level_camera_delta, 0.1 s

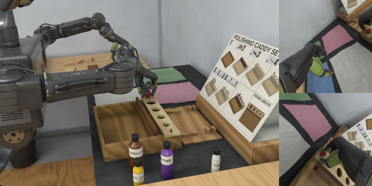R 14 502 1187, 0 100 -8, 90 3 44, 19, tips 16 23 124, 15 71 125, 7 44 69, -10 41 62, -22 40 56. L -106 401 1405, 0 100 0, -98 -1 -21, 65, tips 15 -7 124, 21 -87 125, 4 -87 125, -13 -87 122, -28 -90 109. Base. Camera 591, -2 39 92, 100 5 0

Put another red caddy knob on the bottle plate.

R500500500500500500501t499500500i500500500m500500502r500500502l500500502 L500500500500500500499t500500500i500500500m500500500r500500500l500500500 B500500500
